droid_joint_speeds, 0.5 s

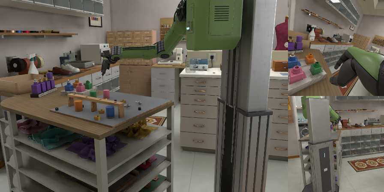R joints 8 57 77 -61 92, 506 -682 1037, 35 -30 -89, 9 -93 35, 15, tips 15 25 125, 16 68 126, 6 43 74, -10 40 66. Torso joints 825. Base. Camera 486 961 1260, -15 -96 -24, -99 16 -2

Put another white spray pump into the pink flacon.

[-0.48, 0.24, 0.44, 0.04, -0.18, 0.84, 0.000, 0.000, 0.000, 0.000, 0.000, 0.000, 0.000, 0.000, 0.000, 0.000, 0.000, 0.000, 0.000, 0.000, 0.000, 0.000]
